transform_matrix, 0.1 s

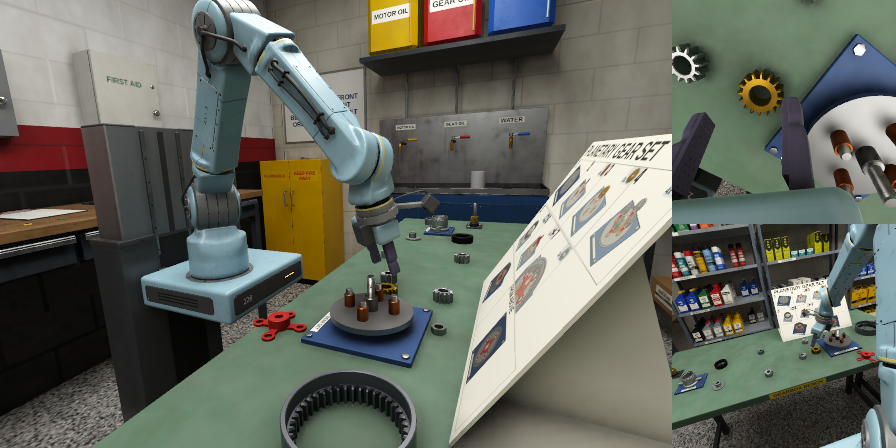R 544 -84 68, 20 21 -96, 72 -70 0, 57. Camera 698 -627 256, -42 88 -20, 90 42 -3
matrix: 0.666 0.719 0.200 0.544 0.686 -0.695 0.213 -0.084 0.292 -0.004 -0.956 0.068; gripper: 0.057

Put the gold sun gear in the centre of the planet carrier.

matrix: 0.666 0.718 0.202 0.543 0.686 -0.696 0.213 -0.084 0.294 -0.003 -0.956 0.060
